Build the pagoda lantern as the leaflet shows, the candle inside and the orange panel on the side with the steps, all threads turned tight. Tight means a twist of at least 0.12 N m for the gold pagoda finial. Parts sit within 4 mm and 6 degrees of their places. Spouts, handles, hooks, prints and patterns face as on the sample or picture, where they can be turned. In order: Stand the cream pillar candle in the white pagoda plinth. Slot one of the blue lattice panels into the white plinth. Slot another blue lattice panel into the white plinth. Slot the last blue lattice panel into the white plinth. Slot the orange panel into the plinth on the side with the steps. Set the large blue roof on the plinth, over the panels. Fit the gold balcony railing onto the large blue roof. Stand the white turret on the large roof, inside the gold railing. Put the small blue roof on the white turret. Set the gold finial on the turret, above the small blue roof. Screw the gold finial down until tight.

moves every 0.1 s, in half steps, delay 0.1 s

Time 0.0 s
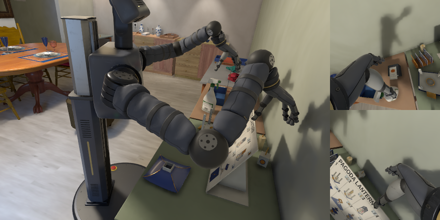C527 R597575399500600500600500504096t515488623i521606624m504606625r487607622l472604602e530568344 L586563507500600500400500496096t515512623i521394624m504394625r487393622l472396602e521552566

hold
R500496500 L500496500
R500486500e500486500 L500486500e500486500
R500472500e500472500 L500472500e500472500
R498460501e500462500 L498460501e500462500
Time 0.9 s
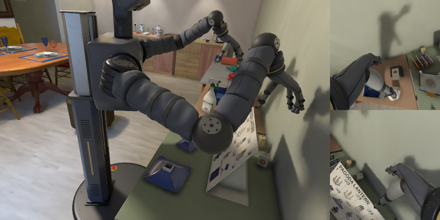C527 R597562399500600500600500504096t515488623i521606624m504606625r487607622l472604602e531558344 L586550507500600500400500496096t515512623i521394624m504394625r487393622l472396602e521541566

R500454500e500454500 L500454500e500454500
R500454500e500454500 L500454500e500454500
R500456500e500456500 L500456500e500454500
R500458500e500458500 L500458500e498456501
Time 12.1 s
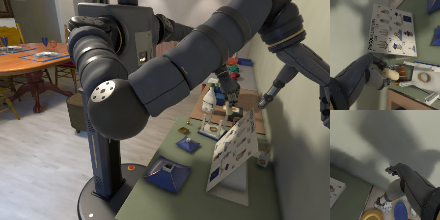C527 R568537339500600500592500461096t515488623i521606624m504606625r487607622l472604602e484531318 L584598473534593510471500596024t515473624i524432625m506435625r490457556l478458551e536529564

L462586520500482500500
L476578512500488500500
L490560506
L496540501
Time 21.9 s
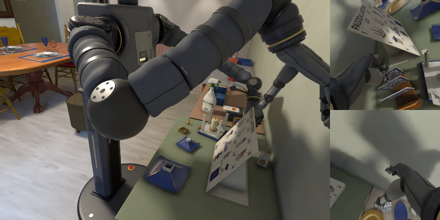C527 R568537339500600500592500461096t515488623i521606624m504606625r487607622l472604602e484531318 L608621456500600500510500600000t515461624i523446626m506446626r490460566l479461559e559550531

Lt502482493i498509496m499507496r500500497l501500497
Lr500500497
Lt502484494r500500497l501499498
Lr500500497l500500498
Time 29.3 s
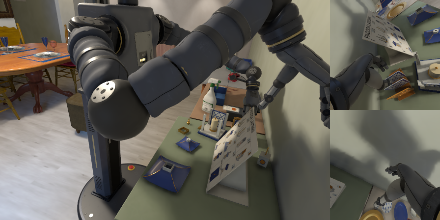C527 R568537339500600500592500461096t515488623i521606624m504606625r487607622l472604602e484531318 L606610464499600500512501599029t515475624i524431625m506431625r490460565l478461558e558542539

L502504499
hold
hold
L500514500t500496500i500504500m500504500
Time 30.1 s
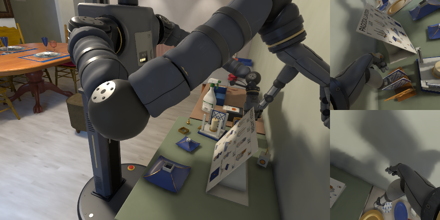C527 R568537339500600500592500461096t515488623i521606624m504606625r487607622l472604602e484531318 L608617463501600500509500600021t515471624i523435625m506435625r490460566l479461559e558545537

L500520500t500496500i500505500m500505500
L500510500t500496500i500505500m500505500
L500502503t500496500i500505500m500505500
Lt500495500i500505500m500506500
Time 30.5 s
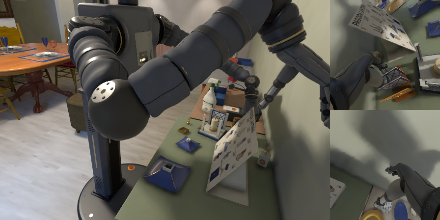C527 R568537339500600500592500461096t515488623i521606624m504606625r487607622l472604602e484531318 L608621463501600500509500600010t515466624i523441625m506441626r490460566l479461559e558547536

Lt499495500i500505500m500506500
Lt499495500i500505500m500505500
Lt500498499i500501499m500501499
Lt501492497i499503498m499504497r500500499
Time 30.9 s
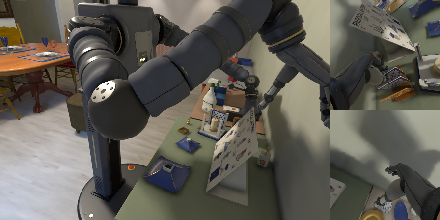C527 R568537339500600500592500461096t515488623i521606624m504606625r487607622l472604602e484531318 L608621463501600500509500600001t515462625i524447626m507447626r490460566l479461559e558547536

Lt502485494i499505497m499506496r500500497l500500497
Lt502482493i498508497m499508496
L500500500t502484494r500500497
L500498500m499508496r500500497l501499498
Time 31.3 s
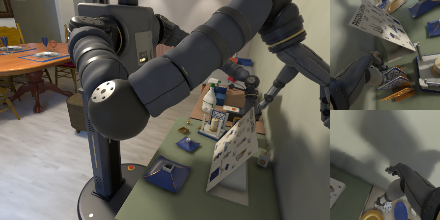C527 R568537339500600500592500461096t515488623i521606624m504606625r487607622l472604602e484531318 L608621463501600500509500600000t515460624i524447625m506447625r490460563l479460557e558547536

L500484500l501499498
L500466500r500500497l501499498
L498444501500496500500m500508496r500500497l500500498
L494424502498492501500
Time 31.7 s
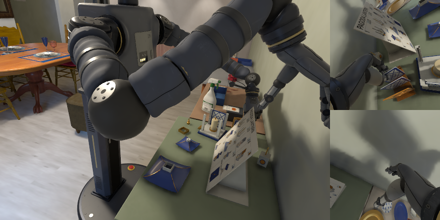C527 R568537339500600500592500461096t515488623i521606624m504606625r487607622l472604602e484531318 L608617463501600500509500600000t515461624i523447625m505448625r490460560l479459554e558546537

L484406506498482501500r500499497l500500498e488452542
L474402509500470500500e477442556
L463416516497456500500
L453434519497446500500r499499499l500499499
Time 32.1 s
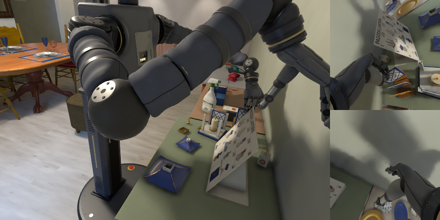C527 R568537339500600500592500461096t515488623i521606624m504606625r487607622l472604602e484531318 L604597465501600500492500600000t515461624i523447625m506448625r490459557l479459552e555536546

L450452519497440500500
L449464517496438501500
L449472517496440501500r500498499
L449474517497440500500
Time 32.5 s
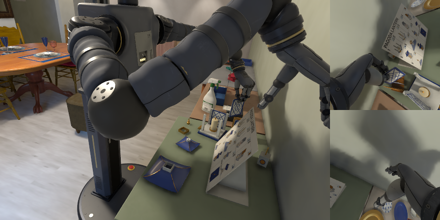C527 R568537339500600500592500461096t515488623i521606624m504606625r487607622l472604602e484531318 L594588468502600498451503587000t515461624i523447625m506448625r490458557l478458551e544528558

L453488516499444498500
L461504512499450498500
L475518508497466500500
L490524503497484500500
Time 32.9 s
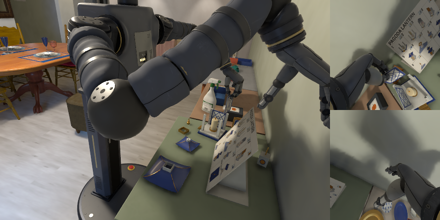C527 R568537339500600500592500461096t515488623i521606624m504606625r487607622l472604602e484531318 L584586471505600498422505562000t515461624i523447625m506448625r490457556l478458551e538525563

L497520503500494500500
L498512501
hold
hold
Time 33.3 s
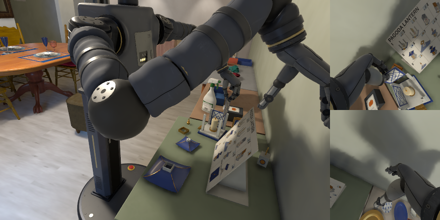C527 R568537339500600500592500461096t515488623i521606624m504606625r487607622l472604602e484531318 L584590472505600498419505559000t515461624i523447625m506448625r490457556l478458551e538526563

hold
L502506499500502500500
L502514499500504503500
L500516500
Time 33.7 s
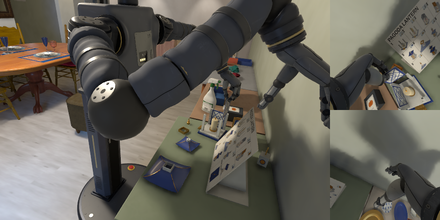C527 R568537339500600500592500461096t515488623i521606624m504606625r487607622l472604602e484531318 L584591472505600498420505559000t515461624i523447625m506448625r490457556l478458551e538526563

L498514501
L498514501
L500514500
hold
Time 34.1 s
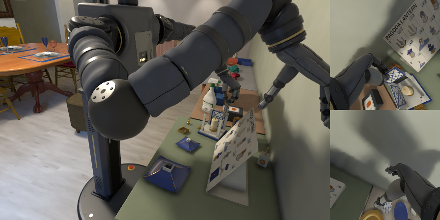C527 R568537339500600500592500461096t515488623i521606624m504606625r487607622l472604602e484531318 L584594472503600497420504560000t515461624i523447625m506448625r490457556l478458551e538527563

L499504498
hold
hold
L498516501
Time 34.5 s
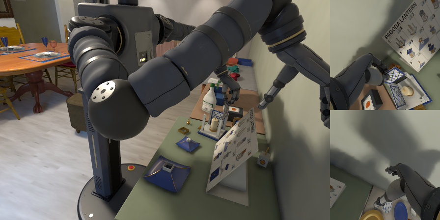C527 R568537339500600500592500461096t515488623i521606624m504606625r487607622l472604602e484531318 L584595472503600497420504560000t515461624i523447625m506448625r490457556l478458551e539528562

L501534502
L501552502499500498500
L500562500
L497564500
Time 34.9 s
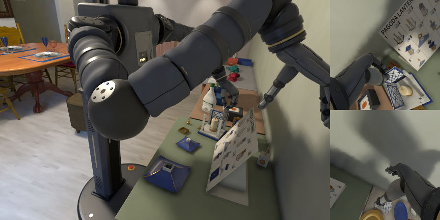C527 R568537339500600500592500461096t515488623i521606624m504606625r487607622l472604602e484531318 L584603472504600497420505560000t515461624i523447625m506448625r490457556l478458551e539530562

L498560501
L500550500
L500538500
L500524500
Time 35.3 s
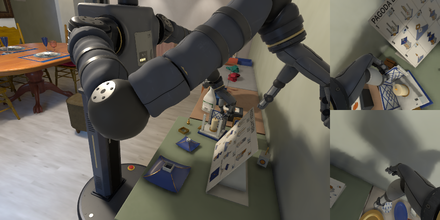C527 R568537339500600500592500461096t515488623i521606624m504606625r487607622l472604602e484531318 L584615472504600497420505560000t515461624i523447625m506448625r490457556l478458551e541535559

L501516502e505502496
L500508500
hold
L498502501502500499500
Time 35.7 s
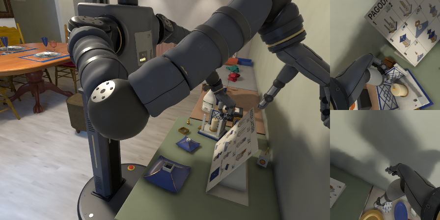C527 R568537339500600500592500461096t515488623i521606624m504606625r487607622l472604602e484531318 L584618472504600497420505560000t515461624i523447625m506448625r490457556l478458551e541537558

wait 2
L500500500t501488496i499506498m500505498
Lt500496499i500502499m500502499
L500496500t500501500i500499500m500499500
L500492500t500502500i500498500m500498500
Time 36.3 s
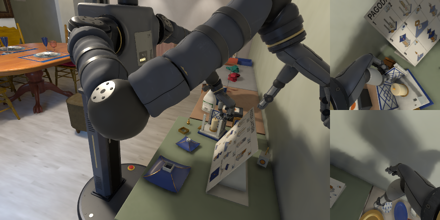C527 R568537339500600500592500461096t515488623i521606624m504606625r487607622l472604602e484531318 L584618472505600497420505560000t515461624i524447625m506447625r490457556l478458551e541537558

L502478499t500503500i500497500m500497500
L504464499500504500500t500504500i500496500m500496500
L516452500501520502500t500512500i500488500m500487500r500502503l500501501
L530448498501536502500i500487500m500487500r500501503l501502505
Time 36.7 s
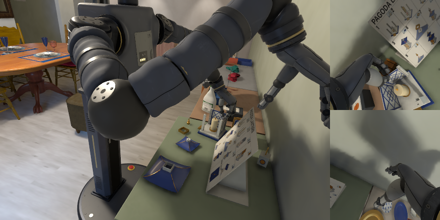C527 R568537339500600500592500461096t515488623i521606624m504606625r487607622l472604602e484531318 L584613472505600498422505562007t515465624i524443625m506443625r490457556l478458551e541535559

L540464498501544502500r500502506l500501504
L541488496501546502500r500501504l500501503e521480487
L541500496501548502500l500500502e527490479
L543500498501548502500r500500502
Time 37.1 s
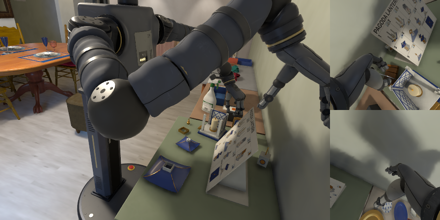C527 R568537339500600500592500461096t515488623i521606624m504606625r487607622l472604602e484531318 L592607472503600498446503584029t515475624i524431625m506431625r490459562l478460556e543529559

L541502496503550503500r500500502l501500502
L541502496501550502500r500500502
L544506494503554500500r500500502l500500502
L546514495503558500500r500500502l500500502
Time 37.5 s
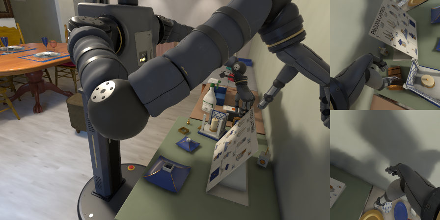C527 R568537339500600500592500461096t515488623i521606624m504606625r487607622l472604602e484531318 L602607471500600499479501598029t515475624i524431625m506431625r490459564l479460558e550531553

L537520494500548500500
L523528496500530500500r500501501
L510522499502514499500
hold
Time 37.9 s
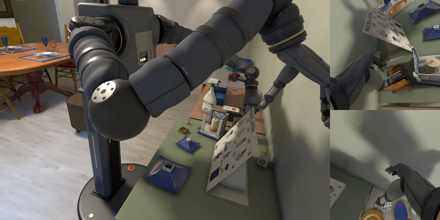C527 R569537339500600500592500461096t515488623i521606624m504606625r487607622l472604602e484531318 L609612470500600500508500600029t515475624i524431625m506431625r490460566l478461559e557537542

hold
L500500500500500500500
L500500500
Lt500498500i500502500m500503500
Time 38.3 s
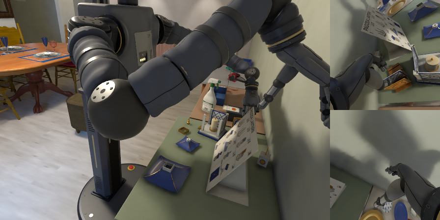C527 R568537339500600500592500461096t515488623i521606624m504606625r487607622l472604602e484531318 L609613471500600500509500600029t515475624i524431625m506431625r490460566l478461559e557538542

L500510500t500495500i500505500m500505500
L500522497500502500500m500505500
L500530497t500496500i500505500m500505500
L502532499t500496500i500505500m500505500
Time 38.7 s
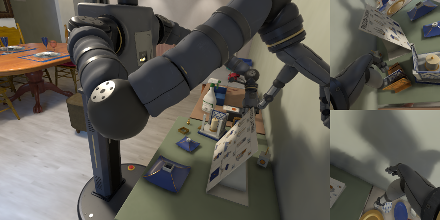C527 R568537339500600500592500461096t515488623i521606624m504606625r487607622l472604602e484531318 L609616470500600500510500600020t515471624i524435625m506436625r490460566l478461559e558539541

L500528500t500496500i500505500m500505500
L500522500t500496500i500505500m500506500
L498512501t500496500i500505500m500506500
L500504503t500496500i500505500m500506500
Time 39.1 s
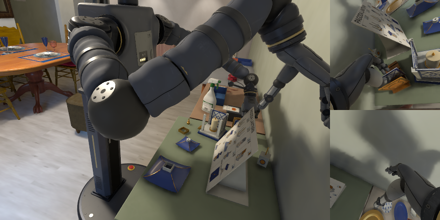C527 R568537339500600500592500461096t515488623i521606624m504606625r487607622l472604602e484531318 L609621470500600500510500600009t515466624i524441625m506443626r490460566l478461559e558542539

Lt500496500i500505500m500506500
Lt500496500i500506500
Lm500501500
Lt500494498i499502499m499503498
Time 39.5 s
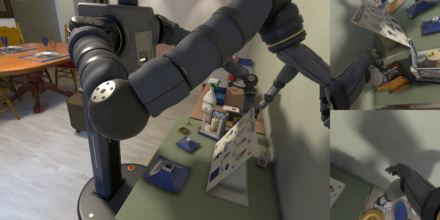C527 R568537339500600500592500461096t515488623i521606624m504606625r487607622l472604602e484531318 L609621470500600500510500600001t516463625i524447626m507448626r490460566l478461559e558542539

Lt501488495i498504497m499506496r500500497l501500498
Lt501483493i498506496m499509495
Lr500500497l501500497
Li499507497r500500497
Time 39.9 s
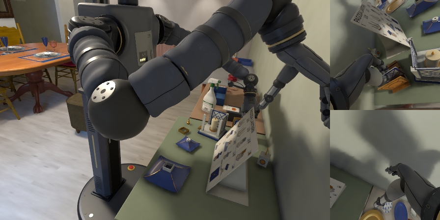C527 R568537339500600500592500461096t515488623i521606624m504606625r487607622l472604602e484531318 L609621470500600500510500600000t515461624i523448625m506448625r490460563l479460557e558542539

Lr500500497l500500498
L498488501r500500497l500500498
L498474501
L498450501r500499497l500499498
L494432500
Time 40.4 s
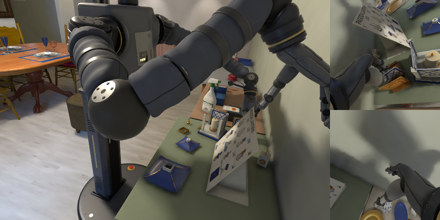C527 R568537339500600500592500461096t515488623i521606624m504606625r487607622l472604602e484531318 L609619471500600500510500600000t515461624i524448624m506448625r490460560l479460555e558541540

L483414499500504500500r500499498l500499498
L469406498498510501500e489456530
L455406499498516501500m499509496r500499498l500499498
L439414499498520501500
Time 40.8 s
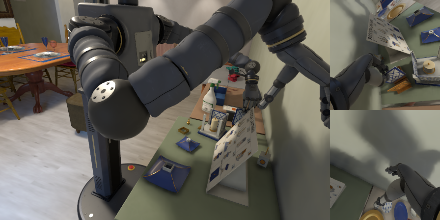C527 R568537339500600500592500461096t515488623i521606624m504606625r487607622l472604602e484531318 L606602470500600499513501599000t515461624i524448625m506448625r490459558l478459552e556534545

L423430500498524501500
L412448499496530501500m500509495r499498499
L404464498494532502500
L398478498495532504500
